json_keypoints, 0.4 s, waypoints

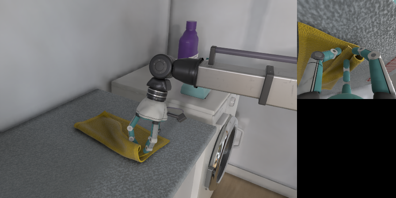R 778 143 863, 5 31 -95, 14 94 32, 32, tips 0 -24 147, 21 13 147, -21 12 146. Camera 469 631 1303, 47 -77 -44, -85 -53 3
{"arm": {"points": [771.3, 105.0, 976.3, 774.1, 118.1, 854.2, 781.2, 167.3, 870.8], "thumb": [0.0, -24.0, 146.8], "index": [21.2, 12.5, 146.9], "middle": [-20.8, 12.0, 146.3]}}

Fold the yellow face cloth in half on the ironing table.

{"arm": {"points": [778.0, 134.9, 972.1, 774.6, 124.4, 849.8, 785.4, 175.5, 856.4], "thumb": [0.0, -24.1, 146.8], "index": [21.3, 12.6, 146.5], "middle": [-20.7, 12.6, 146.5]}}
